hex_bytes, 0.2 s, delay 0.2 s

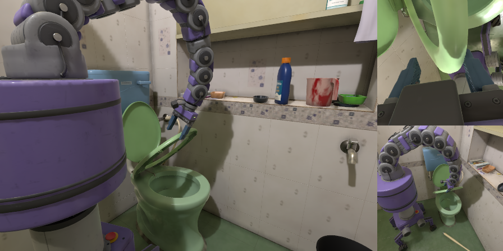R -59 245 811, -44 89 9, 74 42 -53, 69. Base. Camera 930, 0 26 97, 100 0 0

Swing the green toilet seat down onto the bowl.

8159DE9737FE8E480109F800800800
